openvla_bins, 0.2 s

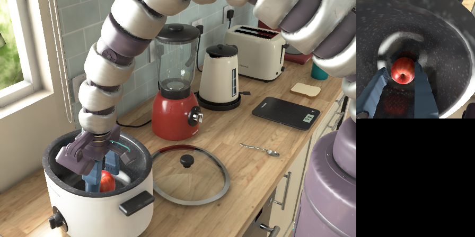R -212 189 984, -16 81 56, -36 48 -80, 86. Camera 761, 1 -86 -52

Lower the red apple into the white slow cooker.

129 123 122 128 128 128 190
